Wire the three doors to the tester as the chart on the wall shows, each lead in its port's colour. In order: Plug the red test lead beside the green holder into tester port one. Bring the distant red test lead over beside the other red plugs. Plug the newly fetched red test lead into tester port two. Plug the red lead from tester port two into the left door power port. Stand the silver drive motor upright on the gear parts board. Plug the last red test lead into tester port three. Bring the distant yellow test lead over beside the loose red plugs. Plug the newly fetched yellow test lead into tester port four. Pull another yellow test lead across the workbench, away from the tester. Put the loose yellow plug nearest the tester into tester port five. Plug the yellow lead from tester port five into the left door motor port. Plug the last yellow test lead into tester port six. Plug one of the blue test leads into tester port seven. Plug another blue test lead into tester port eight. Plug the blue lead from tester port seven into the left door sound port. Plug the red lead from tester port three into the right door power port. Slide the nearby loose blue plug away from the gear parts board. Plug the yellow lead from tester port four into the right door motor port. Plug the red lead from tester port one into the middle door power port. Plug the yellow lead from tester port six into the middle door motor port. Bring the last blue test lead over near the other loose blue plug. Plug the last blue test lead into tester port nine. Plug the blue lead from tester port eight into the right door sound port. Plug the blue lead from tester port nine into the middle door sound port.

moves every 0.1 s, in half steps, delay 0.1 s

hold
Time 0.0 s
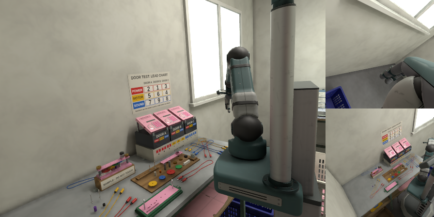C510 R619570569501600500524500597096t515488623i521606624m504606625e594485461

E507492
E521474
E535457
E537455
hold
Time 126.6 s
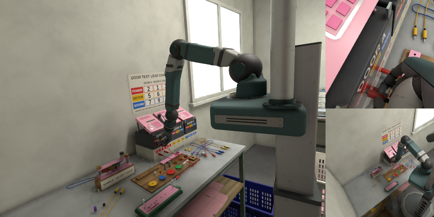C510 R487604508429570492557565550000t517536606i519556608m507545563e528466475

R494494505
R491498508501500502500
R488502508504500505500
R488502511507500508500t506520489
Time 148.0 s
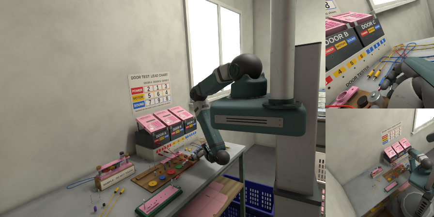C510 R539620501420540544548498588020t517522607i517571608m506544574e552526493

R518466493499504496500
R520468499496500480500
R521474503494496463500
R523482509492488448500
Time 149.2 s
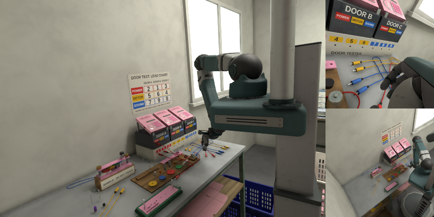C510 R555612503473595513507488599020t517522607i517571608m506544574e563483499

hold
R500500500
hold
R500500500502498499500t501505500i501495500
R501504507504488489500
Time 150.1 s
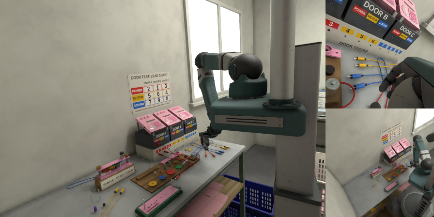C510 R558614508500598519472482594012t517528607i518565608m506544574e563483499

R508506530529432430500t500501499i500497499m500500499
R508524530529436430500i499500500m500500501
R508544530527442434500t500502499i500498499m500500499
R506552522520456450500t500501500i500501500m500500501
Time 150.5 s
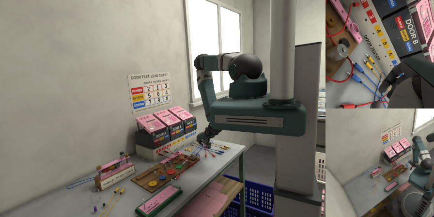C510 R561618515531584545426491567010t517529606i518564607m506544574e562490500

R503546513512472468500
R501526504505488485500
R500508500502496496500
hold
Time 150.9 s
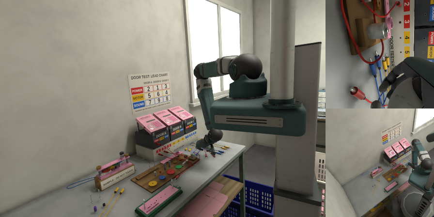C510 R561624517537576554418499557010t517530606i518565607m506544574e561497500

hold
R505496490t499493500i499506500
R511492480500502500500t498484505i498517506
R518486471t498482513i498520516
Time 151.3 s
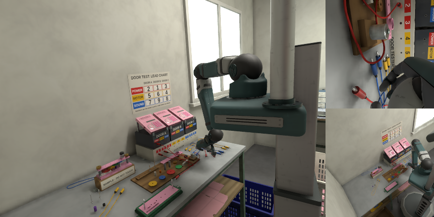C510 R563623514537575554418499557026t516519609i516576612m506544574e561497500

R518484469500502500500t499482515i499514514
R516486470500502500500
R515490474500502500500i500504502
hold
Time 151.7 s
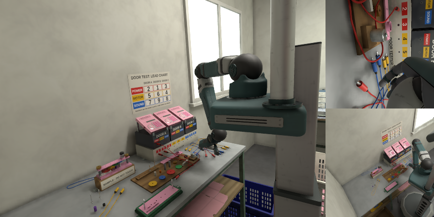C510 R566620508538575553419500558046t516505622i515588624m506544574e563497500

Rt500499501
hold
hold
R491502502508498503500
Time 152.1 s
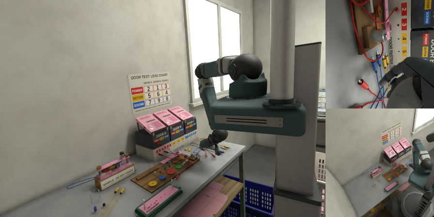C510 R566620508538575554419499558048t516504623i515589624m506544574e563497500

R481506509518496505500
R469510513527492506500
R465514515531490508500
R474522510521494506500
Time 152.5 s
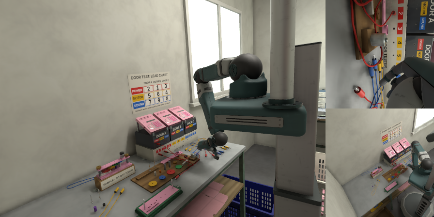C510 R560622511532567567416486553048t516504623i515589624m506544574e559507499

R488526505511498504500
R507520505504502502500
R518512505500506500500
R522506507500506500500
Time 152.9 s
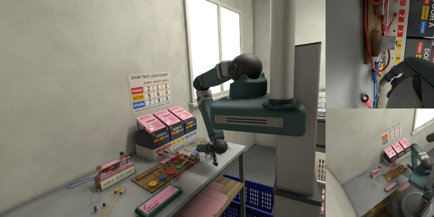C510 R561626513532564570417483553047t515504623i515589624m506544574e560513499

R518502505500506500500t499500500
R511500504
R504500502t499499500
Rt501499500
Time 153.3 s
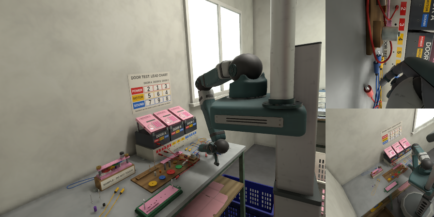C510 R563626514534564569419483556047t514504623i515589624m506544574e562514499

Rt501500500
hold
R500494500t501505496i500491489
R500486500t502510487i501488484
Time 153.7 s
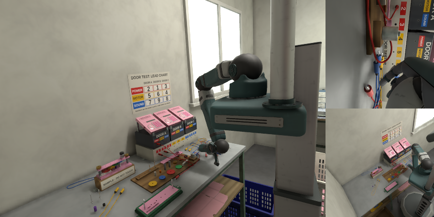C510 R563625514534564569419483556041t515507621i515582618m506544574e562513499

R497482505493500498500t501511484i501490486
R492486518479498494500t501510487i501491493
R488494523469498492500t501510494i501491498
R489500520471498494500t501510498i501490500
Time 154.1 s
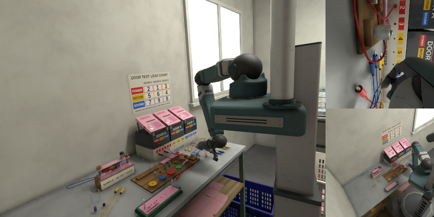C510 R562624517536572559418495557021t517521607i517570607m506544574e561502500

R492502512480500496500t501510500i501495500
Rt500504500i500499500
R498500501t500499499i501496498m500500499
Rt500498500i500498500m500500499
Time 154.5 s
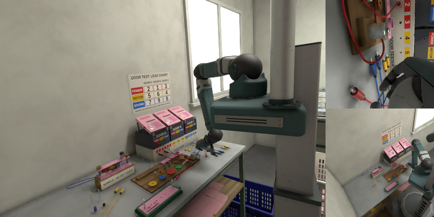C510 R561624517537575555418499557013t517526606i518565607m506544574e561497500

Rt500501500m500499500
Rt500502500m500500501
Rt500508497i501492497m500500498
R500506494t500502499i500497499m500501500
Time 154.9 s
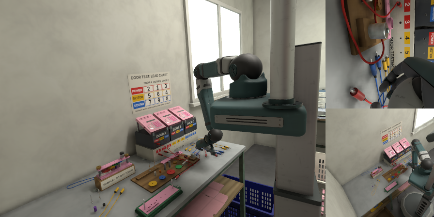C510 R561624517536575555418499557007t517531605i518561606m506543573e561497500

R505514485t501500501i500501501
R505524482t500498502
R505530485m500500501
R503528492
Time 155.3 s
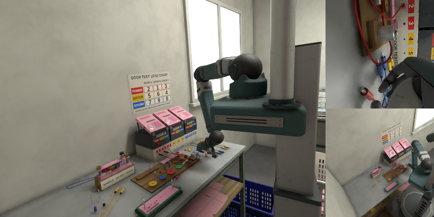C510 R562628515537575555418499557010t517529607i518564608m506544574e561503500

R502520496
R500510500
hold
Rt501499500i500501500
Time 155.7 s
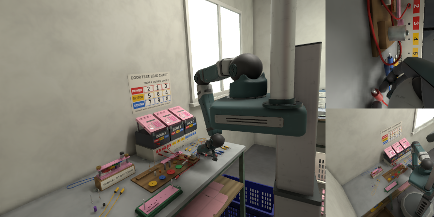C510 R562631514537575555418499557010t517529606i518564607m506544574e561505500

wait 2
R499504498t501504501i500496501
R496504498499498498500
R496504498t501504500i500495500
R495504497t501503500i501495500
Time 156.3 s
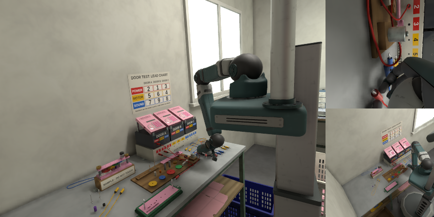C510 R561631514536575555417499556005t517533606i518561608m506544574e560505500

R495504497500498500500i501495500
Rt500498500i500498500
R497504497t501499499i500499499m500500499
Rt501502498i500498498m500500497
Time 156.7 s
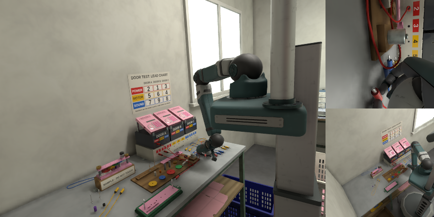C510 R560631514536575555417499555004t517532606i518558607m506544574e560505499

Rt501506498i501495498
R502504499m500500497
Ri501495498m500500497
Rt501504499i501495498m500500497
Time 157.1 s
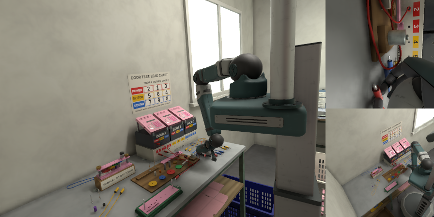C510 R560631514536575555417499555001t518535605i519558607m506544570e560505499

Rm500500497
Rt501508497i502491496m500500497
Rt501512494i502487493m500500497
R502496499m500500497
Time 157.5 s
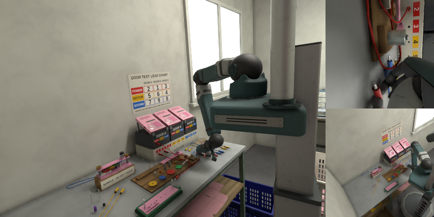C510 R560630515535575556417498556000t518536605i523557607m506544566e560505499

R502486496t501512494i500487493m500500497
R503476495498502501500
R504460499498506507500t503512495m500501498
R507456496493522522500t503508497i498490494
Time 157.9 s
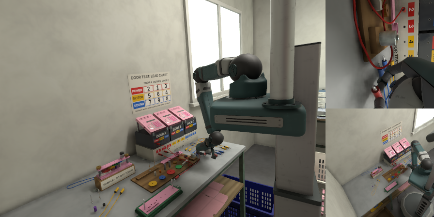C510 R561625514535577554418497557000t516537605i521557608m506544563e560500500

R512460492488540545500t502504499i498493496
R516470488484556561500
R519480489484564570500t502506497
R519490486484568573500t502508496i502491494
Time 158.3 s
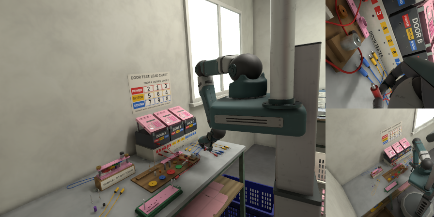C510 R563619511517592535450477583000t517536606i518557609m506545563e565493501

R519498486485568574500t501509496i502490494
R518502484488568574500t501511495i502488493
R518504484489568576500t502512494i503487492
R518514484489568576500t502513493i503486491
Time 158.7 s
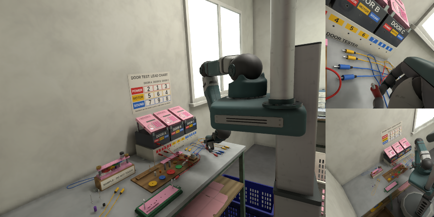C510 R565619507480594526510475596000t517536606i518557609m506545563e571497502

R518530484492566576500
R508540491494556566500
R493542501495538549500
R481534511497518530500
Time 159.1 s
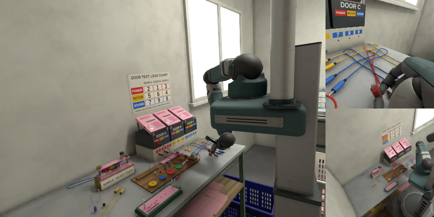C510 R564627506448578536554497584000t516536605i519557609m506545563e574509502

R475522517499502511500t501509496i501490494
R478510514498496501500t501505498i501493496
hold
hold
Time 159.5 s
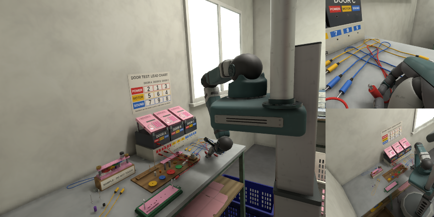C510 R561628508446577535553499585000t516536605i518557609m506545563e571510501

hold
R500502500
R498506501t500504498i501494496
R497510500t500503499i501496497
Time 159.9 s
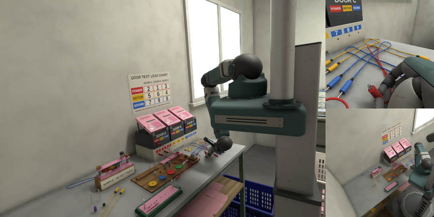C510 R560629508446577534553499585000t516535605i518557608m506545563e571511501

R497510500500500500500t500502499i501496498m500500501
R498510501i501497499m500500502
R498510501m500499503
R497510500t501501500i500498499m500499503
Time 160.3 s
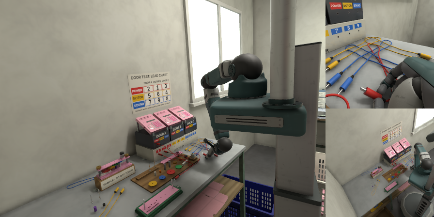C510 R560631508446577534553500585001t516535606i519557608m506544565e570512501

R499508498
R499504498500500500500m500500502
Rt501502500i500497499
hold
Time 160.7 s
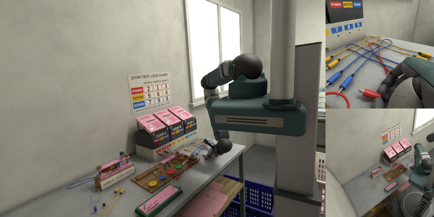C510 R560631508446576534553499585000t517535606i519557608m506544567e570513501

hold
Rt501501500i501498499m500500501
Rt501499500i500502500m500499503
Rt500496502i499506500m500499504
Rt500495502i499506500m500500506
Rt500495502i499506501m500500502
